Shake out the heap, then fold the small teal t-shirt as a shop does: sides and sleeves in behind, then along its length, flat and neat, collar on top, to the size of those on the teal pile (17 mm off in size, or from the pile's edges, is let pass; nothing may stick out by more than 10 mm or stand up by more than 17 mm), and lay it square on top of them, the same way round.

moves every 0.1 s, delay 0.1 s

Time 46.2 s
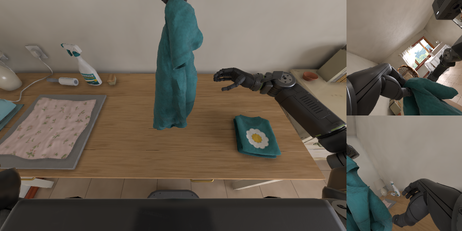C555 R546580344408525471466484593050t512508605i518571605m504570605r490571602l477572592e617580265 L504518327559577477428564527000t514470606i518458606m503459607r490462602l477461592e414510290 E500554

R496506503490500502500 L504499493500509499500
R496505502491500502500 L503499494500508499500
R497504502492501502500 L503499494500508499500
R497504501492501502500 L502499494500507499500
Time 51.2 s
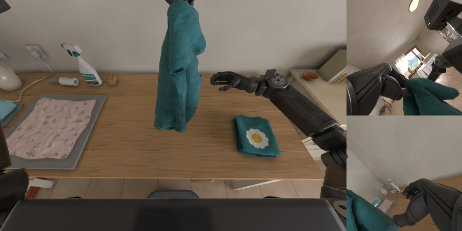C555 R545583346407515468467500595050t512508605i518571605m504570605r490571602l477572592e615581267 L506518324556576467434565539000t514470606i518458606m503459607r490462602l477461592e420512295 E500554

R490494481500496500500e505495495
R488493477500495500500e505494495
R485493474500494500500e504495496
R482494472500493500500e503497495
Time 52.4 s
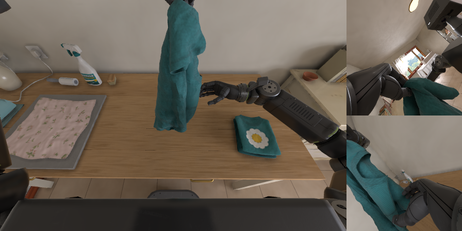C555 R527580324414515451450500587050t512508605i518571605m504570605r490571602l477572592e618580264 L506518324556576467434565539000t514470606i518458606m503459607r490462602l477461592e420512295 E500554

R477504487
R480504490
R487502493
hold
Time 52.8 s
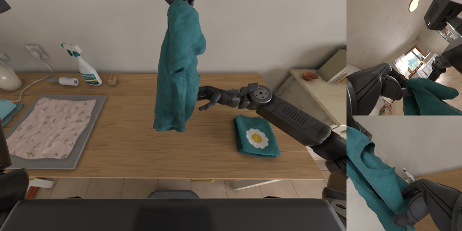C555 R520581320414515451450500587050t512508605i518571605m504570605r490571602l477572592e617582264 L506518324556576467434565539000t514470606i518458606m503459607r490462602l477461592e420512295 E500554

hold
hold
hold
hold
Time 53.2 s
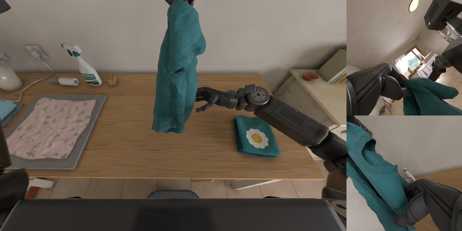C555 R518582319414515451450500587050t512508605i518571605m504570605r490571602l477572592e616582265 L506518324556576467434565539000t514470606i518458606m503459607r490462602l477461592e420512295 E500554

hold
hold
hold
hold
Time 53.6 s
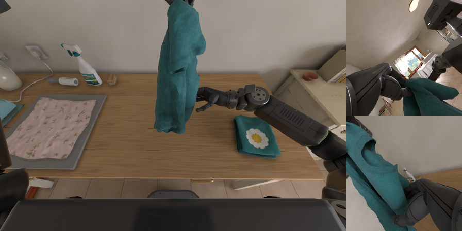C555 R518582319414515451450500587050t512508605i518571605m504570605r490571602l477572592e616582265 L506518324556576467434565539000t514470606i518458606m503459607r490462602l477461592e420512295 E500554

hold
hold
hold
hold
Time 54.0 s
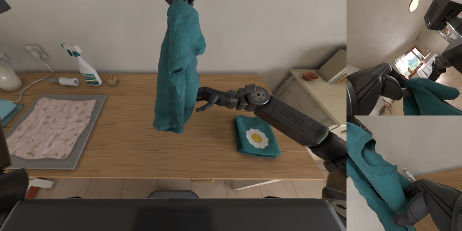C555 R518582319414515451450500587050t512508605i518571605m504570605r490571602l477572592e616582265 L506518324556576467434565539000t514470606i518458606m503459607r490462602l477461592e420512295 E500554

hold
hold
hold
hold
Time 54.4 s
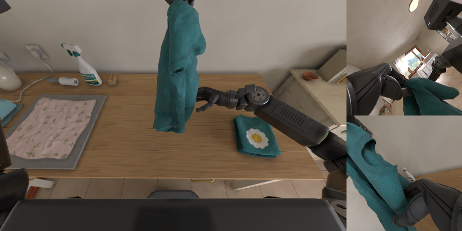C555 R518582319414515451450500587050t512508605i518571605m504570605r490571602l477572592e616582265 L506518324556576467434565539000t514470606i518458606m503459607r490462602l477461592e420512295 E500554

hold
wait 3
R496500499501499500500t500502500i500497500m500497500r500497500l500498500
R493499499t500505500i500495500m500495500r500495500l500495500
R491499499i500495500m500495500r500495500
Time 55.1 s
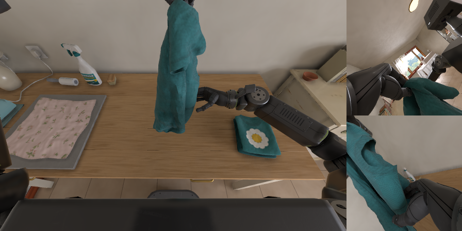C555 R518582319414515450450500587049t513509605i518570605m504570605r490570602l477572592e616582265 L506518324556576467434565539000t514470606i518458606m503459607r490462602l477461592e420512295 E500554

R491499499t500504500i500495500m500495500r500495500l500496500
Rt500504500i500495500m500495500r500495500l500496500
Rt500504500i500495500m500495500r500495500l500496500
Rt500504500i500495500m500495500r500495500l500496500
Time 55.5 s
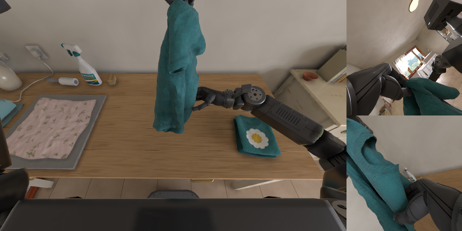C555 R515582319415515450449500586037t513514605i518564605m504563605r490564602l477566592e615583266 L506518324556576467434565539000t514470606i518458606m503459607r490462602l477461592e420512295 E500554

Rt500504500i500495500m500495500r500495500l500496500
Rt500505500i500495500m500495500r500495500l500495500
Rt500505500i500495500m500495500r500495500l500495500
Rt500505500i500495500m500495500r500495500l500495500
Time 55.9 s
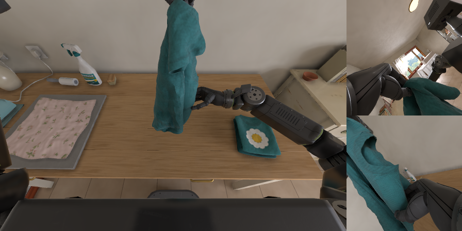C555 R515582319415515450449500586027t513518605i518558605m504557605r490558602l477561592e615583266 L506518324556576467434565539000t514470606i518458606m503459607r490462602l477461592e420512295 E500554

Rt500505500i500495500m500495500r500495500l500495500
Rt500505500i500494500m500495500r500495500l500495500
Rt500505500i500494500m500495500r500495500l500495500
Rt500505500i500494500m500495500r500494500l500495500
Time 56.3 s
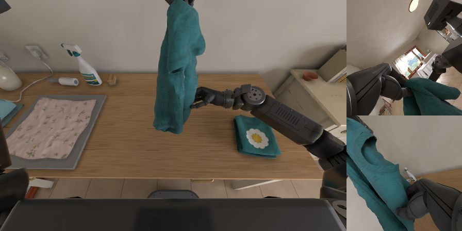C555 R515582319415515450449500586013t513525605i518551606m504550605r490551602l477554592e615583266 L506518324556576467434565539000t514470606i518458606m503459607r490462602l477461592e420512295 E500554

Rt500505500i500494500m500495500r500494500l500494500
Rt500506500i500494500m500495500r500494500l500494500
Rt500506500i500493499m500495500r500494500l500494500
Rt500506500i500494498m500495500r500494499l500494500
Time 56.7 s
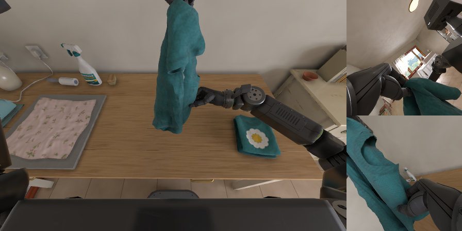C555 R515582319415515450449500586002t513530605i518545606m504545605r490544603l477548592e615583266 L506518324556576467434565539000t514470606i518458606m503459607r490462602l477461592e420512295 E500554

Rt500508499m500495499l501495500
Rt500508498i499497499m500498499
Rt502523491i498488495m500494496
Rt504534482i497481491m501490494
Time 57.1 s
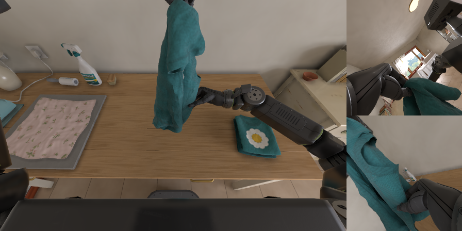C555 R515582319415515450449500586000t513532606i519543606m503541606r490538602l477540592e615583266 L506518324556576467434565539000t514470606i518458606m503459607r490462602l477461592e420512295 E500554

Rt505540476i496478488m502488493
hold
Rt505538477i496477488m502489494
hold
hold
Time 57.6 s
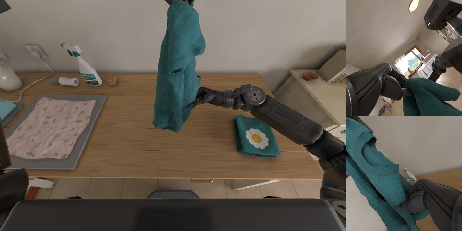C555 R515582319415515450449500586000t513535605i518543606m502540605r490538602l477540592e615583266 L506518324556576467434565539000t514470606i518458606m503459607r490462602l477461592e420512295 E500554

hold
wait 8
R501497500503501498500 L496500499
R503495501505502497500 L493500500500499499500
R506493503507502495500 L489501502
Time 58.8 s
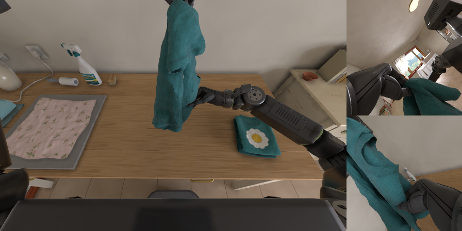C555 R515582319415516450449499586000t513535605i519543606m503541606r490538602l477540592e615583266 L506518324556576467434565539000t514470606i518458606m503459607r490462602l477461592e420512295 E500554

R507491504509503493500e507484501 L487501502500498498500e493501498
R508490505510503492500 L486501503500498498500
R509488505511504492500 L485501503500497498500
R510487505512504491500 L484502504499497499500
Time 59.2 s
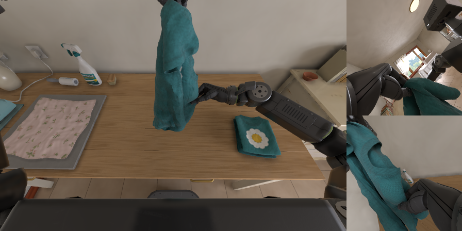C555 R518580321415526455452495587000t513535605i519543606m503540606r490538602l477540592e617578266 L502519325558575468435566537000t514470606i518458606m503459607r490462602l477461592e417512294 E500554

R510486506513504490500 L483503505499497499500
R510484507514504489500 L482503506499497498500
R509483508515505489500 L482504506499497498500
R509481508516505489500 L481504507499497498500
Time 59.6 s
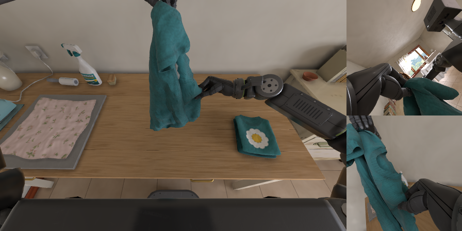C555 R521576324417541463455487588000t513535605i519543606m503540606r490538602l477540592e620572266 L497519327560574470434567534000t514470606i518458606m503459607r490462602l477461592e413514293 E500554

R509480508516505488500 L480504507499497498500
R509479508517506488500 L480504507499497498500
R507478509517506487500 L480505508499496498500
R506477509518506487500 L480506508499496498500
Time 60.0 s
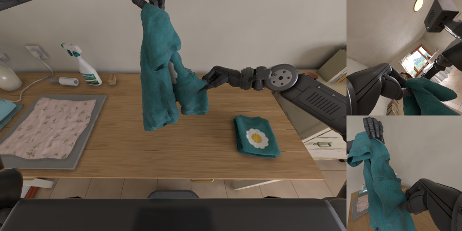C555 R525570327422558477458477588000t513535605i519543606m503540606r490538602l477540592e621566266 L491521330563572471435569531000t514470606i518458606m503459607r490462602l477461592e409516292 E500554

R505476510518506487500 L480506509499496498500
R503476509517508487500 L480506509499495497500
R502475509516510488500 L480506509499495497500
R502475509515512488500 L481507509500494497500
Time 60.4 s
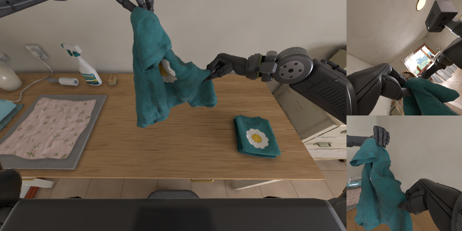C555 R527564331429570494459467585000t513535605i519543606m503540606r490538602l477540592e622561267 L486523333566570473435571527000t514470606i518458606m503459607r490462602l477461592e406519291 E500554

R502473509515512488500 L481507509500493497500
R501473510515512488500 L482508509500493498500
R501472510515512489500e493489515 L483508509499493498500
R500473510515512490500e491487516 L484509509499493498500
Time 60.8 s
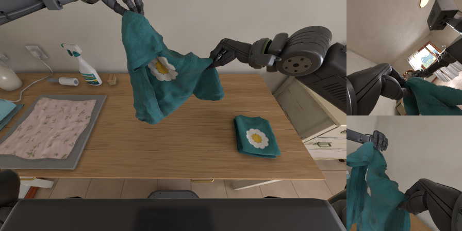C555 R528555336442580518465456583000t513535605i519543606m503540606r490538602l477540592e621558270 L479525337571567478436574521000t514470606i518458606m503459607r490462602l477461592e402522289 E500554

R501473509514511490500e491488516 L485509510499493497500
R500474508513511490500 L486509509500494497500e494505497
R500475508512510490500 L486508508500494498500
R499476508512510491500 L488507508500495498500
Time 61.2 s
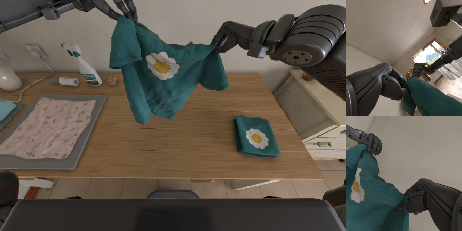C555 R529546340456581537470447580000t513535605i519543606m503540605r490538602l477540592e618554275 L474529341574565483437576516000t514470606i518458606m503459607r490462602l477461592e399525287 E500554

R499478508511509492500 L489507507499495498500
R500479507510508493500 L490508507499495498500
R500481506509507493500 L491507506
R499482505508506494500 L492506506500496499500
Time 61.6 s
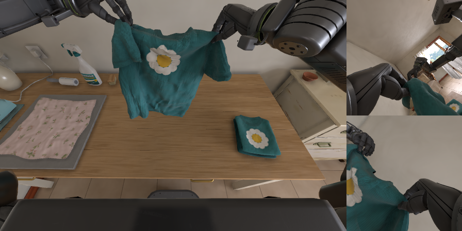C555 R529539344468579552473440575000t513536605i519543606m503540605r490538602l477540592e614551281 L470531344576563487438578511000t514470606i518458606m503459607r490462602l477461592e397526286 E500554

R499485504507506495500 L494505504500497499500
R499490502505504497500 L496503503
R500494500503502498500
hold
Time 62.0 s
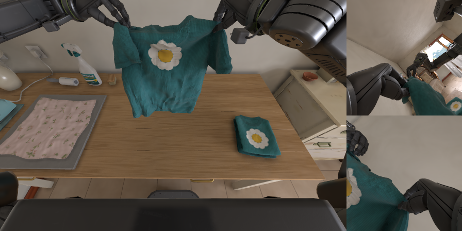C555 R529534346477577560474436572000t513536605i519543606m503540605r490538602l477540592e612548284 L468533346578562489438578509000t514470606i518458606m503459607r490462602l477461592e396528286 E500554

hold
hold
hold
R500500499
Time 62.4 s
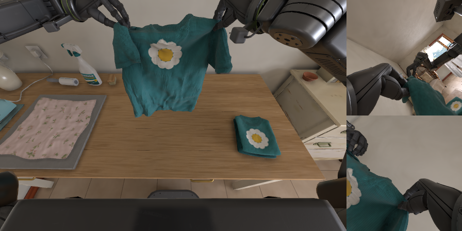C555 R529533346478576561474435572000t513536605i519543606m503540605r490538602l477540592e611548285 L468534347578562490439578509000t514470606i518458606m503459607r490462602l477461592e396528286 E500554

hold
R501501500 L501499498
hold
hold
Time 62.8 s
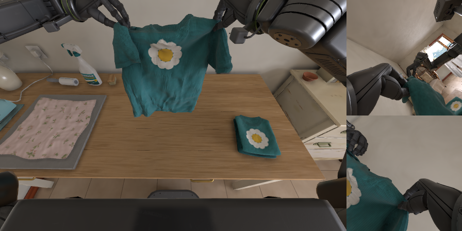C555 R529533346478576561474435572000t513536605i519543606m503540605r490538602l477540592e611548285 L468534347578562490439578509000t514470606i518458606m503459607r490462602l477461592e396528286 E500554

hold
hold
hold
hold
hold
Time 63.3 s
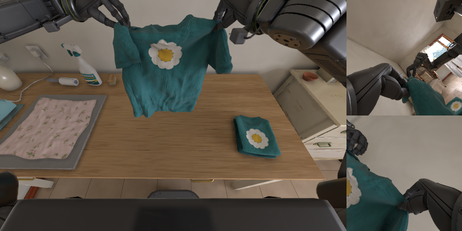C555 R529534346478576561474435572000t513536605i519543606m503540605r490538602l477540592e612548284 L468533347578562490439578509000t514470606i518458606m503459607r490462602l477461592e396528286 E500554

hold
hold
hold
hold
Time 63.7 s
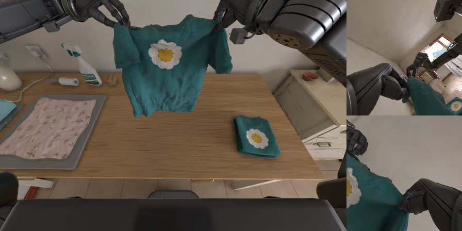C555 R529534346478576561474435572000t513536605i519543606m503540605r490538602l477540592e612548284 L468533347578562490439578509000t514470606i518458606m503459607r490462602l477461592e396528286 E500554

R500498498 L500498498503500500500
R500497497 L500497497507500501500
R500495496 L500495496511500501500
R500495496 L500494495513501502500
R500494496 L500493494516501502500
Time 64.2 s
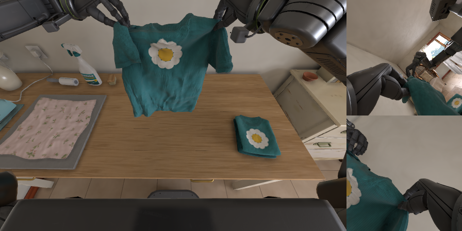C555 R529533346478576561474435572000t513536605i519543606m503540605r490538602l477540592e611548284 L468533346577563493438577513000t514470606i518458606m503459607r490462602l477461592e396528286 E500554

R501494496 L501493494517502502500
R501493495 L501493494519502502500
R501492495 L501492494520502503500
R500491495 L500491493521501503500
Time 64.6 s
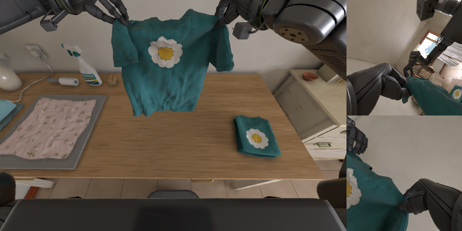C555 R530531345478576561474435572000t513536605i519543606m503540605r490538602l477540592e611547285 L468531345576565506437571531000t514470606i518458606m503459607r490462602l477461592e395527284 E500554

R500491495 L500491492522501503500
R500491494e499493500 L500492492523502503500
R500491494e501491498 L500492493523502503500
R501491495e500488497 L500492493522502503500
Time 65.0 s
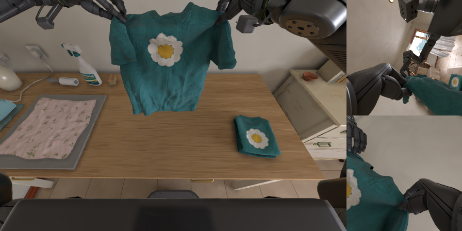C555 R529528343478576561474435572000t513536605i519543606m503540605r490538602l477540592e611545285 L468528344574564521435558549000t514470606i518458606m503459607r490462602l477461592e393525282 E500554

R501492495e501488497 L500492493521502503500e497494492
R501492495 L500493493520502503500
R500492495 L500493494520502503500
R500493495 L500494494518501502500
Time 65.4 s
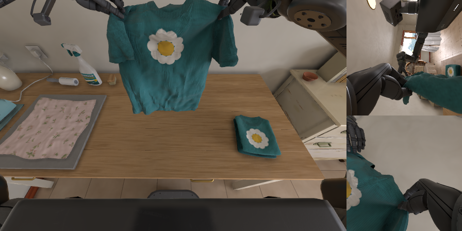C555 R530526342478576561474435572000t513536605i519543606m503540605r490538602l477540592e612542283 L468526343572560534435544561000t514470606i518458606m503459607r490462602l477461592e392524279 E500554

R500494496e499491498 L500494495516501502500
R500495496e501490496 L500495495514501502500
R501495497e501491496 L500496496511501502500
Re500495498 L501497496507501501500
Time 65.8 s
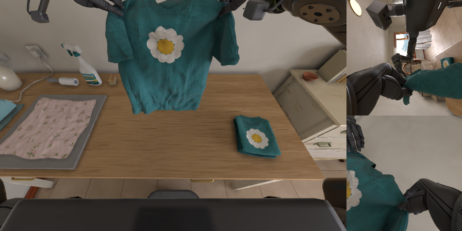C555 R529524341478576561474435572000t513536605i519543606m503540605r490538602l477540592e612539283 L468524342571555544434530569000t514470606i518458606m503459607r490462602l477461592e390523277 E500554

R501498498
hold
hold
hold
hold
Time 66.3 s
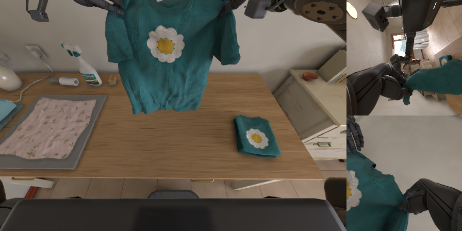C555 R530523341478576561474435572000t513536605i519543606m503540605r490538602l477540592e612538282 L468523341571552547435525572000t514470606i518458606m503459607r490462602l477461592e390523276 E500554

hold
R501498498
hold
hold
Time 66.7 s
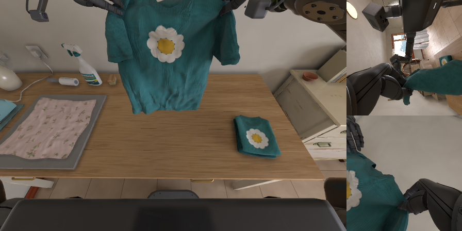C555 R530523341478576561474435572000t513536605i519543606m503540605r490538602l477540592e612538282 L468523341571552547435525572000t514470606i518458606m503459607r490462602l477461592e390523276 E500554

R500499498
hold
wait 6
R500475513 L500475513
R500462522 L500462522
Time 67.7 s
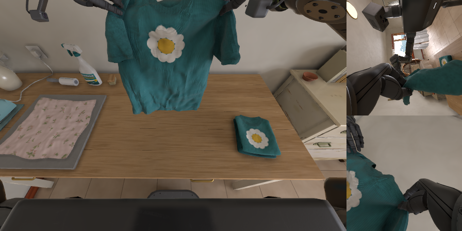C555 R530523341478576561474435572000t513536605i519543606m503540605r490538602l477540592e612538282 L468523341571552547435525572000t514470606i518458606m503459607r490462602l477461592e390523276 E500554

R501496503 L500496504
R501554472e518521482 L501555472501499500500e473525478
R501583452 L500583453e458540464
R499562459500500500500 L500563458e471529473
